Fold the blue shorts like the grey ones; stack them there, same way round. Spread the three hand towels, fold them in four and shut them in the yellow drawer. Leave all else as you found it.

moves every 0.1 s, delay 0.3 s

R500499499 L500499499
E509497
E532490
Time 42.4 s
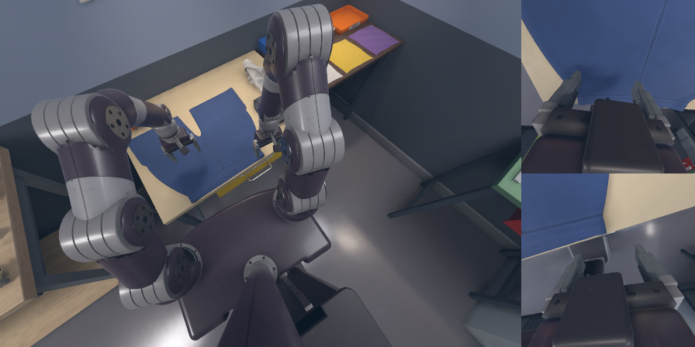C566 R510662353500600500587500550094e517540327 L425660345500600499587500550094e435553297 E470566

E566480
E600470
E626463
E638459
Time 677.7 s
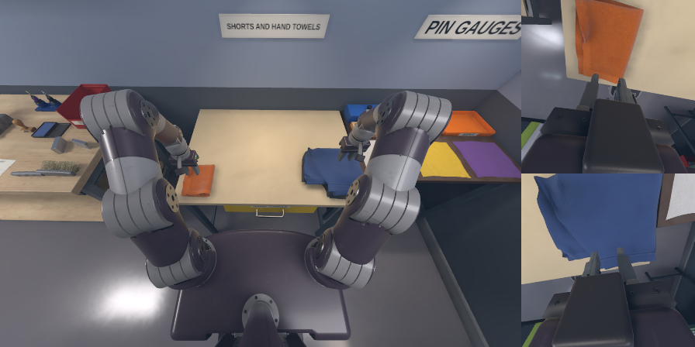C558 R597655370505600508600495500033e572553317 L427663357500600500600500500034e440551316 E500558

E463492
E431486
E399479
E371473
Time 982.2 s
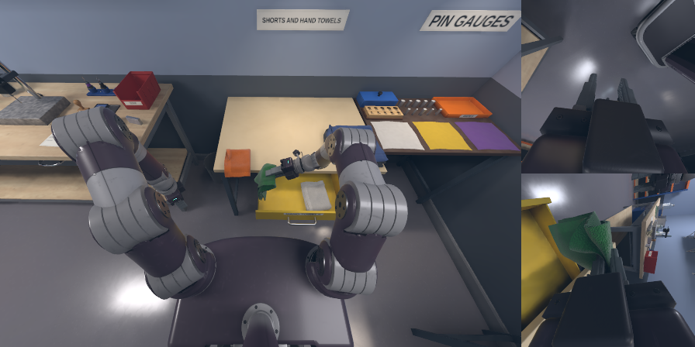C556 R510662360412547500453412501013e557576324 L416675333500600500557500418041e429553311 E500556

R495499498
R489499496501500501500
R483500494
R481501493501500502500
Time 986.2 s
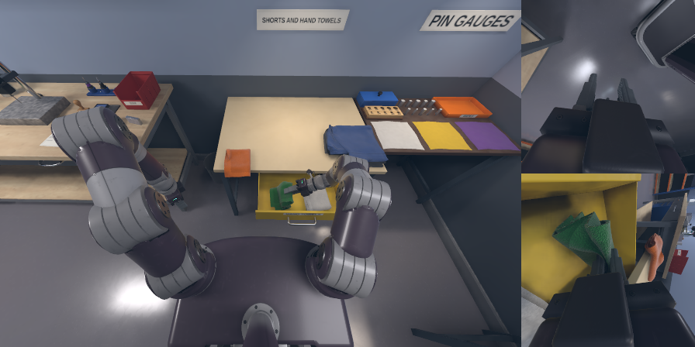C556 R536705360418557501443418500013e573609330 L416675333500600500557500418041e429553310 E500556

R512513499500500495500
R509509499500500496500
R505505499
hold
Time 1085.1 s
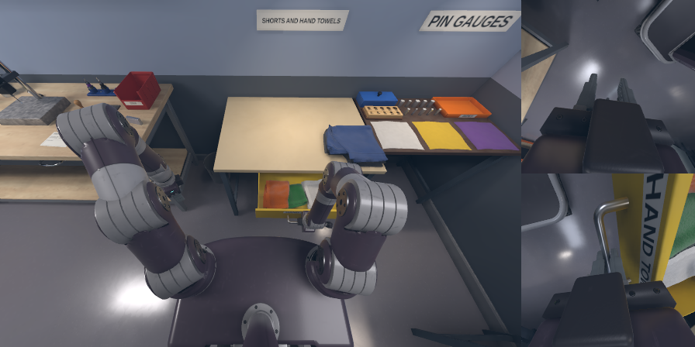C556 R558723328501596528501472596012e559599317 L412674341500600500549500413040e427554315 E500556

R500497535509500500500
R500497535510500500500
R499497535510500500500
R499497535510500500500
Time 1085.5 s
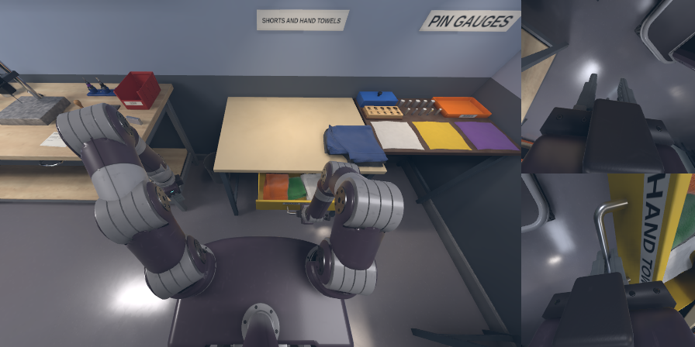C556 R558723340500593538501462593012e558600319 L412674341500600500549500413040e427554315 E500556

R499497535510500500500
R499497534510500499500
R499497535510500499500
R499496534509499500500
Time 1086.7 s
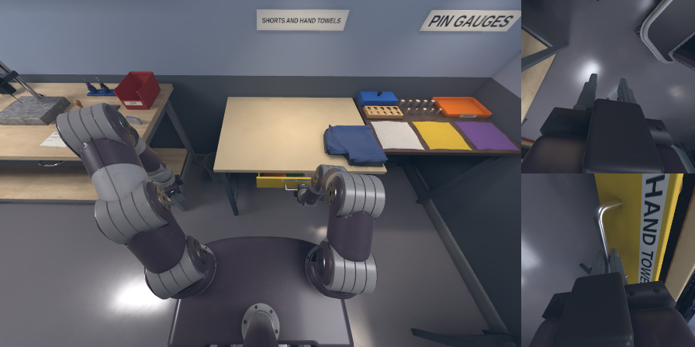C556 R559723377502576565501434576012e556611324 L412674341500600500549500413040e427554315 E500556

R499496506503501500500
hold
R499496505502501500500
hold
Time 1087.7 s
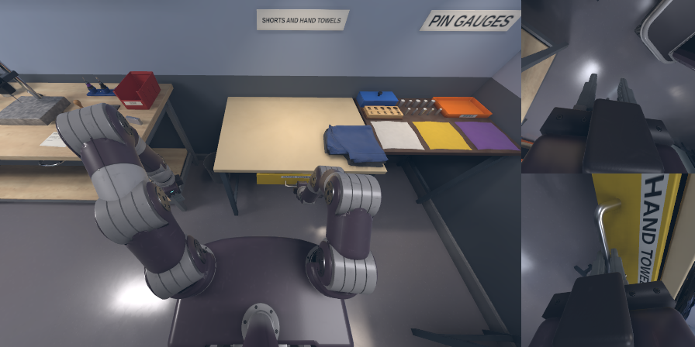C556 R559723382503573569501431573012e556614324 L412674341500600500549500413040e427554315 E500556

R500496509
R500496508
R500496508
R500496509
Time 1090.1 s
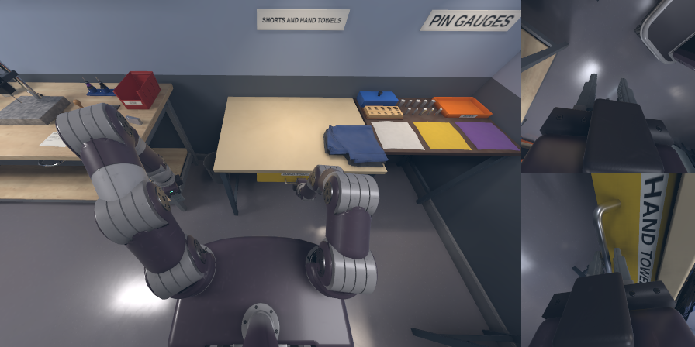C556 R560723386503573568501432573022e556614325 L412674341500600500549500413040e427554314 E500556

R500491491
R500486487500500500506
R500481483
R501479480500500500505
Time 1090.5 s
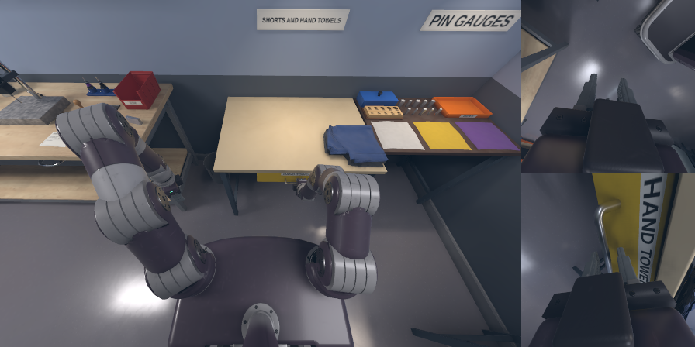C556 R559722385503573568501432573034e556614325 L412674341500600500549500413040e427554314 E500556

R504478479498500501500
R507478478497499501505
R510478478496499501500
R511478478496499501506
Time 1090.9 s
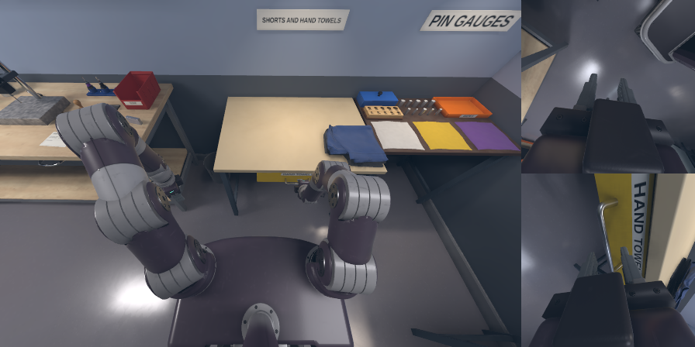C556 R560714377503573568501432573045e556605323 L412674341500600500549500413040e427554314 E500556

R511479478496500501500
R511480477495500500505
R512481477494500500500
R513481477493500500506
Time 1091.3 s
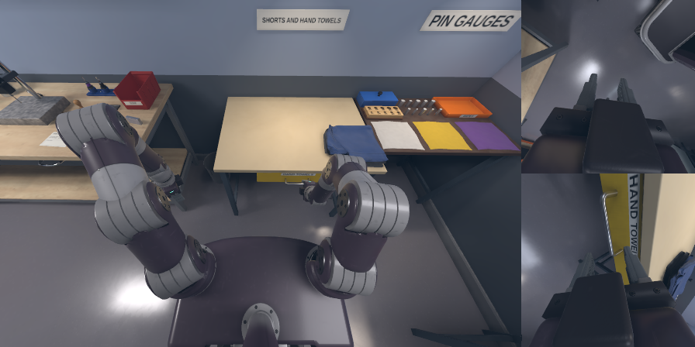C556 R563705369501577564501436577056e560594319 L412674341500600500549500413040e427554314 E500556

R515481477492500500500
R515482478492500500503
R512486481494500500500
R509489486496500500500
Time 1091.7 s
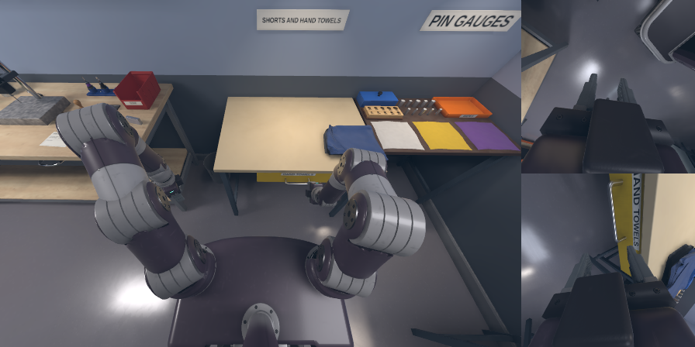C556 R568697359501582557501443582067e563583314 L412674341500600500549500413040e427554314 E500556

hold
R502498498499500500500
hold
hold
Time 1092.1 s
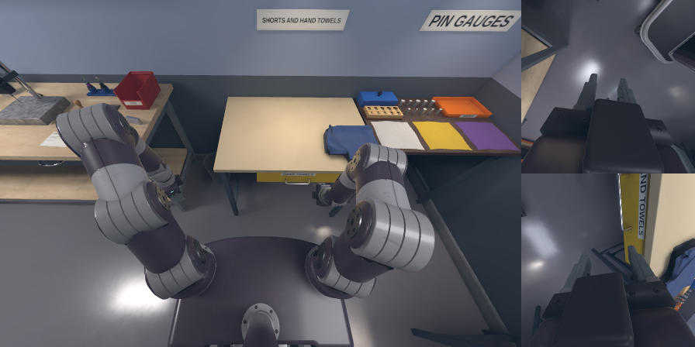C556 R572692352500586551501449586070e567574309 L412674341500600500549500413040e427554315 E500556

hold
hold
hold
hold
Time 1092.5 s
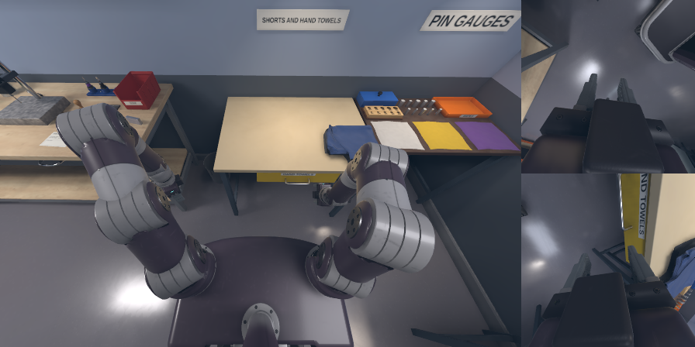C556 R572692352500586550501450586070e567574309 L412674341500600500549500413040e427554314 E500556

hold
hold
hold
hold
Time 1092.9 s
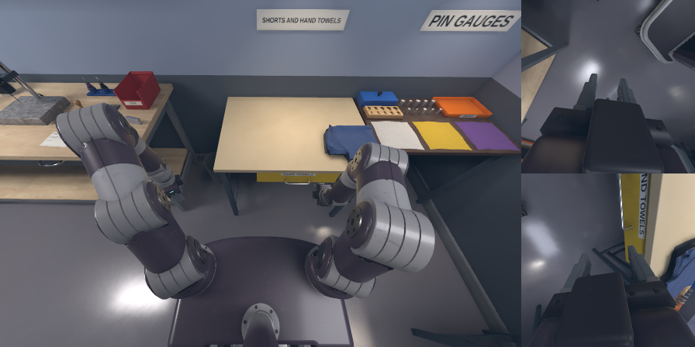C556 R572692352500586550501450586070e567574309 L412674341500600500549500413040e427554314 E500556

hold
hold
hold
hold
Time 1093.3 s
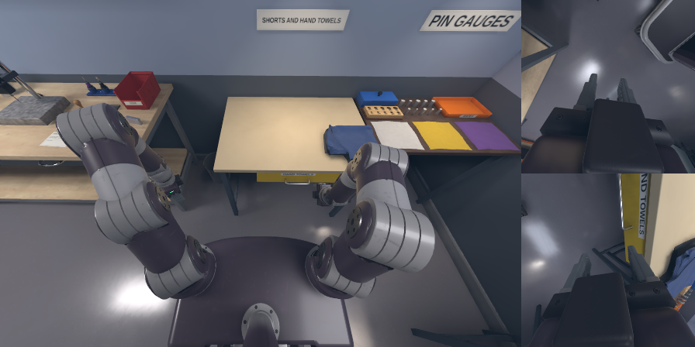C556 R572692352500586550501450586070e567574309 L412674341500600500549500413040e427554314 E500556

done
